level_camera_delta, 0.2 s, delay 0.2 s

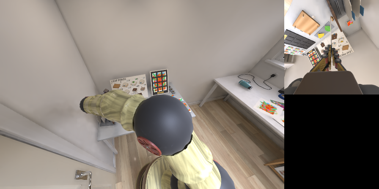R -234 585 470, 10 74 67, -92 -18 34, 1. Base. Camera 933, 0 73 68, 100 0 0

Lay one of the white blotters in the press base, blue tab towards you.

R590580483534552527499 B500500500
